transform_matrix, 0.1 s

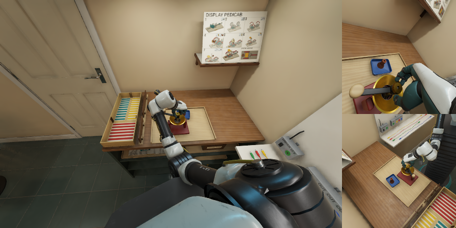R 500 -281 997, 0 0 -100, 27 -96 0, 29, tips 9 25 123, 24 71 125, 5 67 124, -10 41 58, -22 40 53. Camera 64 -36 1551, 61 -28 -74, -41 -91 0
matrix: 0.962 0.273 0.004 0.500 0.273 -0.962 -0.004 -0.281 0.002 0.005 -1.000 0.997; gripper: 0.029; thumb: 0.009 0.025 0.123; index: 0.024 0.071 0.125; middle: 0.005 0.067 0.124; ring: -0.010 0.041 0.058; little: -0.022 0.040 0.053

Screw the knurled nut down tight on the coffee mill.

matrix: 0.951 0.310 0.002 0.500 0.310 -0.951 -0.003 -0.281 0.001 0.004 -1.000 1.009; gripper: 0.040; thumb: 0.014 0.020 0.124; index: 0.024 0.073 0.125; middle: 0.006 0.075 0.125; ring: -0.010 0.041 0.064; little: -0.022 0.040 0.055
